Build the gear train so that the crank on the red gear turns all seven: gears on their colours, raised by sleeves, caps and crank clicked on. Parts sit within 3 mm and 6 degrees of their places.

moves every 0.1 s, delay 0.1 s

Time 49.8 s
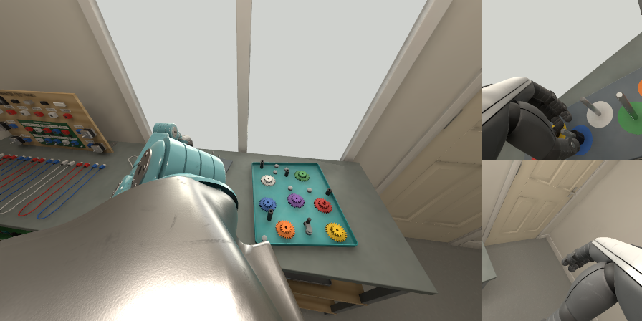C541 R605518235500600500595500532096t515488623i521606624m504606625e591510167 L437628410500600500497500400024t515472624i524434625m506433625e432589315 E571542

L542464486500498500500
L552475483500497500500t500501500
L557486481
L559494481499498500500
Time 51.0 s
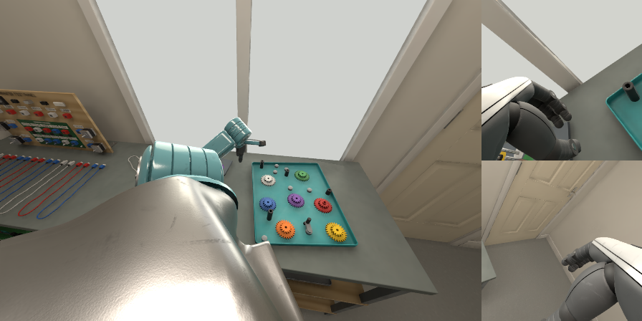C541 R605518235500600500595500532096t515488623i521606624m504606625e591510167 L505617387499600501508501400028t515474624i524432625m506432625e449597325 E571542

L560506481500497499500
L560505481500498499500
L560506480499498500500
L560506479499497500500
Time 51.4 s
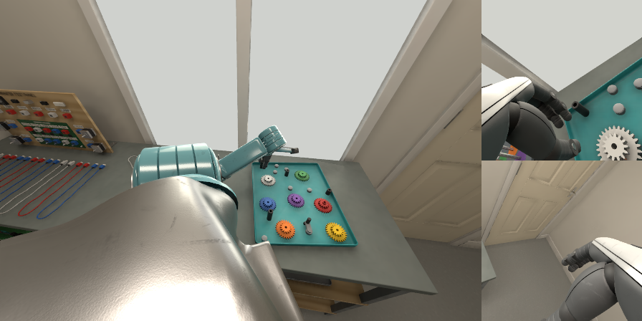C541 R605518235500600500595500532096t515488623i521606624m504606625e591510167 L530619379500600501512501401028t515474624i524432625m506432625e467600332 E571542

L560506480500497500500
L560505480500498499500
L560506480500498499500
L560506480500498499500
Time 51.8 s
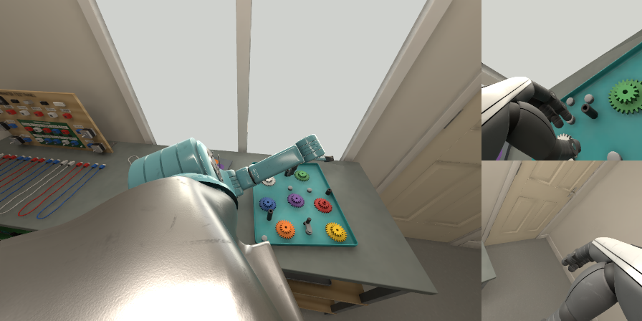C541 R605518235500600500595500532096t515488623i521606624m504606625e591510167 L559622370499600500517500402028t515474624i524432625m506432625e497601331 E571542

L560505480500498499500
L560505480500498499500e554486484
L559507480500498500500e552482483
L553511482500498500500
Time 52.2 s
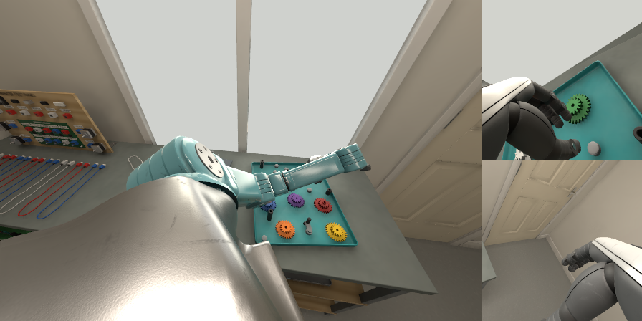C541 R605518235500600500595500532096t515488623i521606624m504606625e591510167 L581624363499600500521500402028t515474624i524432625m506432625e515598326 E571542

L544515485500498499500
L527516491
L512515496
L503510499
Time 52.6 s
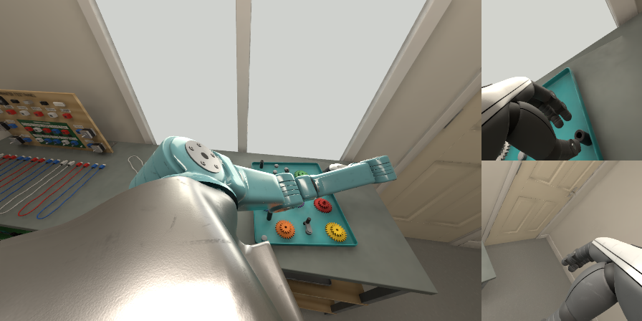C541 R605518235500600500595500532096t515488623i521606624m504606625e591510167 L597630358499600500523501403028t515474624i524432625m506432625e531590318 E571542

hold
hold
hold
hold
hold
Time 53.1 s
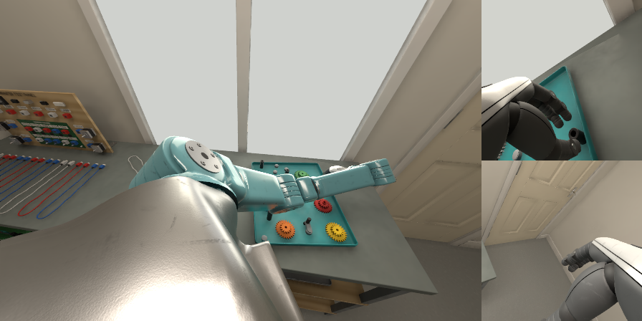C541 R605518235500600500595500532096t515488623i521606624m504606625e591510167 L597632357500600500523500403028t515474624i524432625m506432625e531591318 E571542

L500504500
L500507500
L500509500
L500509500
L500506500
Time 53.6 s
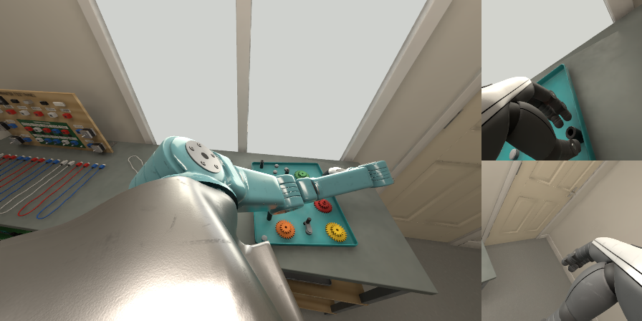C541 R605518235500600500595500532096t515488623i521606624m504606625e591510167 L597634357500600500523500403028t515474624i524432625m506432625e531591317 E571542

hold
hold
Lt500498500i500502500m500502500
Lt500492500i500507500m500508500
Lt500489500i500511500m500511500
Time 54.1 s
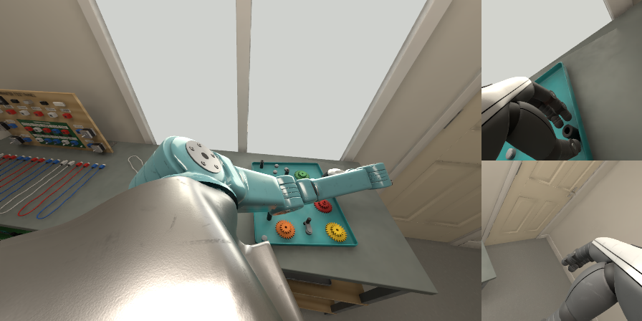C541 R605518235500600500595500532096t515488623i521606624m504606625e591510167 L597635357500600500523500403026t515473624i524433625m506433625e531591317 E571542

Lt500496500i500501500m500501500
Li500501500m500501500
Lt500498499i499502499m500502499
Lt501491498i499506499m500507499
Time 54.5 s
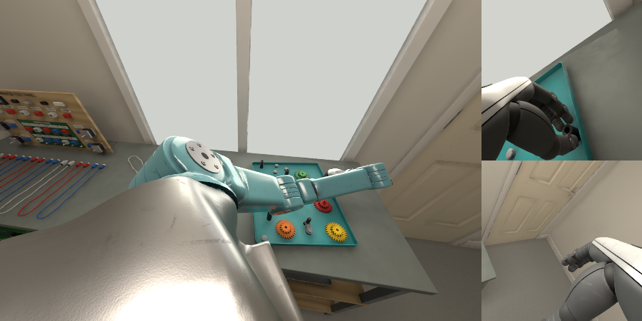C541 R605518235500600500595500532096t515488623i521606624m504606625e591510167 L597635357500600500523500403015t515468624i524438625m506438625e531591317 E571542

Lt501486496i499508498m500508497
Lt501485495i499507498
Li499508498m499507497
hold
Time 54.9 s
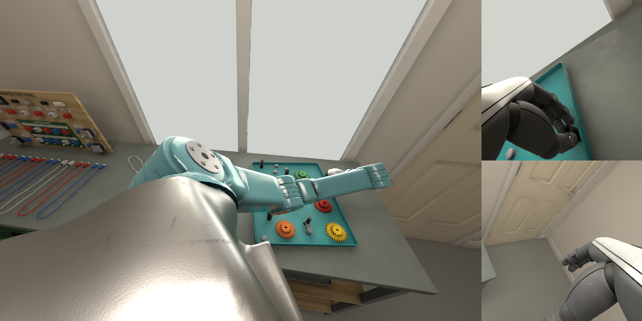C541 R605518235500600500595500532096t515488623i521606624m504606625e591510167 L597635357500600500523500403009t516465624i524441625m507441625e531591317 E571542

hold
L498493501m500507497
L494485504
L481480513
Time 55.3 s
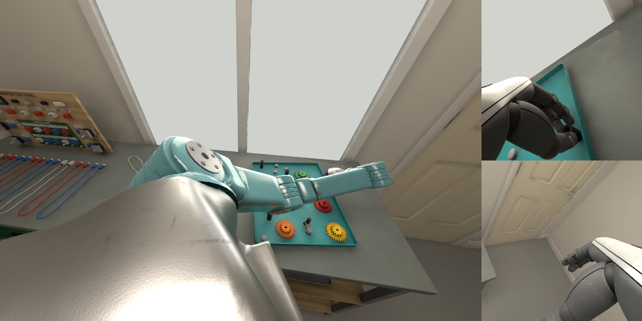C541 R605518235500600500595500532096t515488623i521606624m504606625e591510167 L597633358500600500523500403009t516465624i524441625m506441625e531591317 E571542

L467479522
L454483529499499501500
L447489533
L444492533e451509526
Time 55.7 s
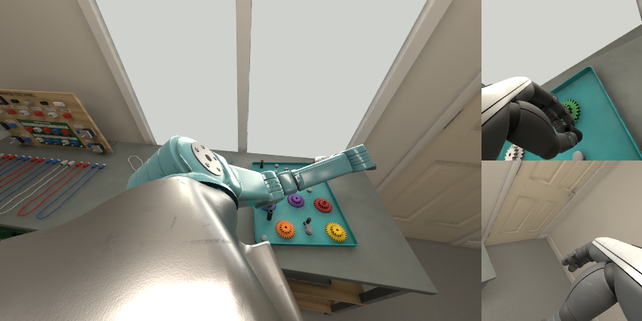C541 R605518235500600500595500532096t515488623i521606624m504606625e591510167 L579625369500600500523500403009t516465624i524441625m506441625e516596327 E571542

L442493533500500500500e449505524
L441493532e448503520
L441493530
L441493528
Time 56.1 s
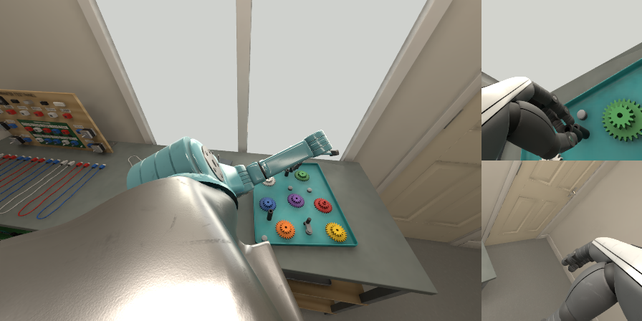C541 R605518235500600500595500532096t515488623i521606624m504606625e591510167 L557623381500600500523500403009t516465624i524441625m506441625e500598334 E571542

L441492527
L440492526
L439493525
L438493524
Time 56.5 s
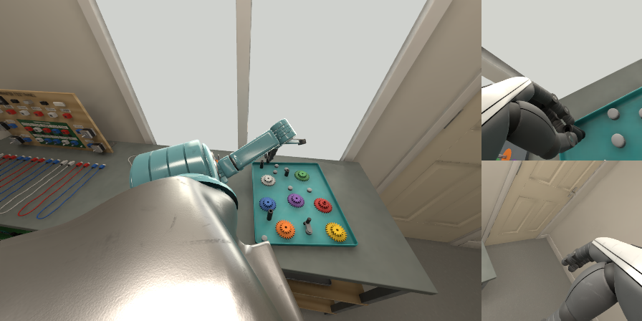C541 R605518235500600500595500532096t515488623i521606624m504606625e591510167 L532619392500600500523500403009t516465624i524441625m506441625e478597338 E571542

L438493522
L437493521
L437493519
L436492518e466493487
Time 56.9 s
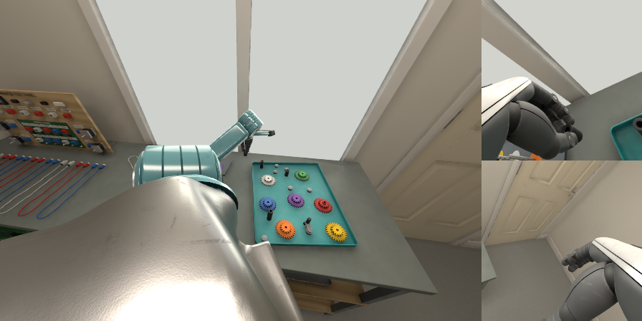C541 R605518235500600500595500532096t515488623i521606624m504606625e591510167 L502616402500600499523499403009t516465624i524441625m506441625e456594333 E571542

L436492517e469493487
L436493516e473494486
L435494514e476495486
L435493512e478493488
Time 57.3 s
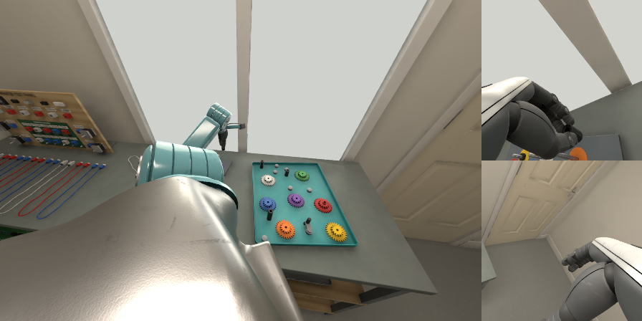C541 R605518235500600500595500532096t515488623i521606624m504606625e591510167 L478613408500600499523499403009t516465624i524441625m506441625e447592329 E571542

L436495511
L442503509
L452511507
L471516503
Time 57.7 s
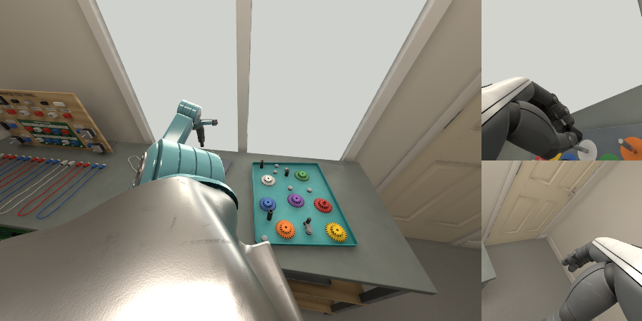C541 R605518235500600500595500532096t515488623i521606624m504606625e591510167 L453613412500600499523499403009t516465624i524441625m506441625e439590324 E571542

L488516501
L498511500t500487496i498508497
hold
hold
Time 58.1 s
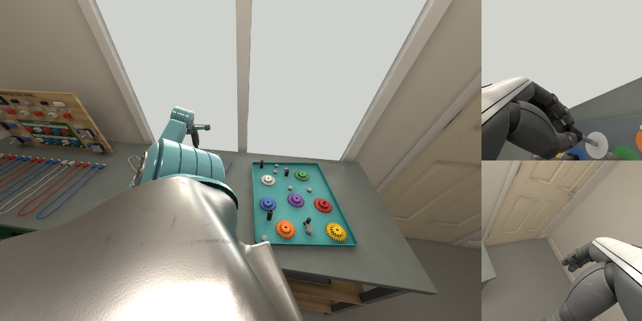C541 R605518235500600500595500532096t515488623i521606624m504606625e591510167 L447618413500600500523500403009t515465624i524441625m506441625e437591321 E571542

hold
L500501501
L501503501
L501505501
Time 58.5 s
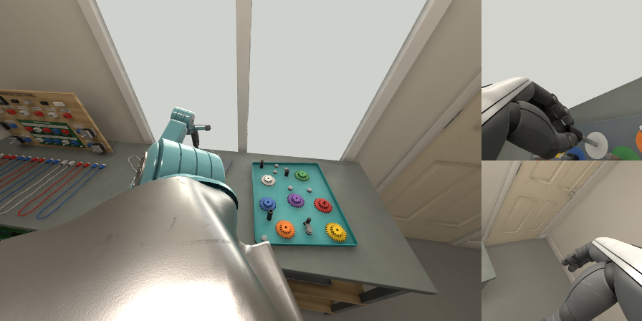C541 R605518235500600500595500532096t515488623i521606624m504606625e591510167 L447618413500600500523500403009t515465624i524442625m506441625e438591321 E571542

L500506500
L500506500
L500505500
L500504500
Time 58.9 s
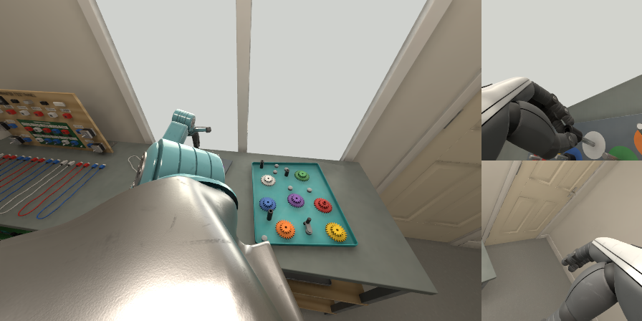C541 R605518235500600500595500532096t515488623i521606624m504606625e591510167 L448621413500600500523500403009t515465624i524442625m506441625e438591321 E571542

hold
L500501500
hold
hold
L500504500
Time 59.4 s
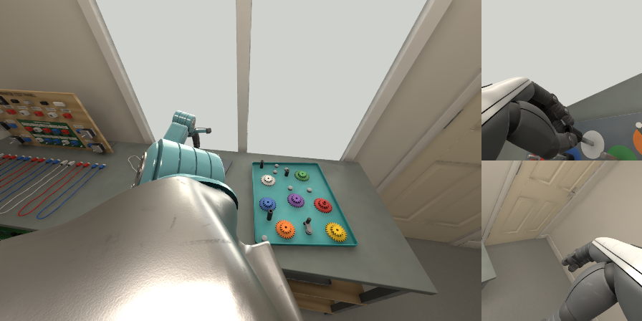C541 R605518235500600500595500532096t515488623i521606624m504606625e591510167 L447622413500600500523500403009t515465624i524442625m506441625e438592321 E571542

L500510500
L500518500
L500524500
L500523500
